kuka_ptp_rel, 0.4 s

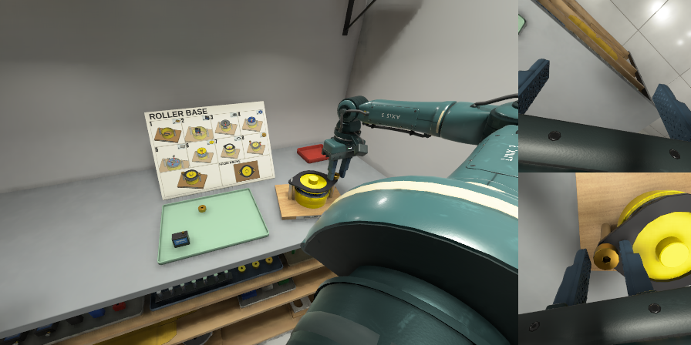R joints 59 108 -70 91 -81 81 -167, 266 -628 113, -1 1 -100, 49 87 0, 32. L joints 104 25 -70 89 -77 115 -111, 442 98 324, 0 0 -100, 0 100 0, 110. Torso joints 351. Base. Head -48 35. Camera 88 -65 496, 55 -61 -57, -74 -67 0

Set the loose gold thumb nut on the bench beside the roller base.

R: PTP_REL {A1 -1.78, A2 0.07, A3 1.19, A4 -0.04, A5 0.36, A6 -0.35, A7 22.91}
